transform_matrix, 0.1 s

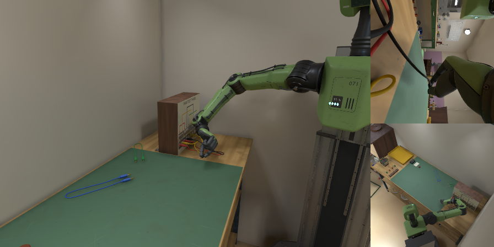R 358 -421 58, 79 34 -52, -25 94 23, 0, tips 12 36 125, 16 58 126, 7 44 66, -10 42 58. Base. Camera 1001 255 478, -59 -75 -28, -79 62 1
matrix: -0.563 -0.251 0.787 0.358 0.049 0.941 0.335 -0.421 -0.825 0.227 -0.517 0.058; gripper: 0.000; thumb: 0.012 0.036 0.125; index: 0.016 0.058 0.126; middle: 0.007 0.044 0.066; ring: -0.010 0.042 0.058
base: 0.000 0.000 0.000

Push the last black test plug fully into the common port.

matrix: -0.516 -0.221 0.828 0.378 0.047 0.957 0.285 -0.409 -0.855 0.186 -0.484 0.058; thumb: 0.014 0.046 0.122; index: 0.017 0.049 0.123; ring: -0.010 0.043 0.058
